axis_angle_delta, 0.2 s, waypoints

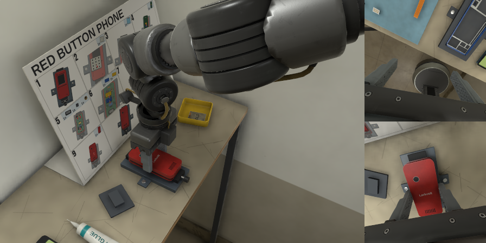R 560 -282 47, 1 -2 -100, -23 -97 2, 53. L 571 225 117, 0 0 -100, 0 -100 0, 110. Base. Camera 386 209 654, 17 -71 -69, -96 -26 4

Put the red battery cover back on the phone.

right position: 0.2 -0.2 -0.2; rotation: -0.26 -0.69 -0.68 0.1; gripper: 4.4
left position: 0.0 0.0 0.0
base: 0.0 0.0 0.0
